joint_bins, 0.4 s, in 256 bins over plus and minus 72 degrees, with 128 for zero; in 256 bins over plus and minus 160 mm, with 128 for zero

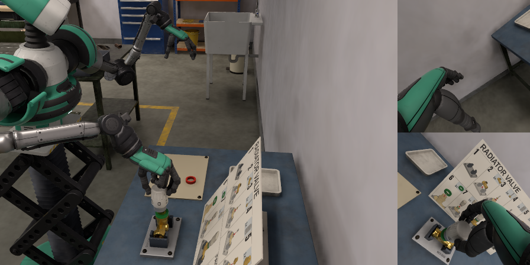R joints 119 84 -117 121 -115 55 -143, 482 -322 162, 3 -6 -100, 99 12 2, 36, tips 14 20 124, 24 70 125, 7 71 125, -10 43 56, -22 42 51. L joints 32 47 25 118 54 -115 5, 420 423 299, 0 0 -100, -100 0 0, 96, tips 15 12 123, 21 -106 124, 4 -106 125, -13 -107 122, -28 -104 102. Torso joints 272. Base. Camera 666 -1027 726, -10 87 -48, 99 11 0

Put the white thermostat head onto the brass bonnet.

127 128 128 127 128 126 128 56 128 128 128 128 128 128 128 128 128 128 128 128 128 128 128 128 128 128 128 128 128 128 255 128 128 128 128 128 128 128 128 128 128 128 128 128 128 128 128 128 128 128
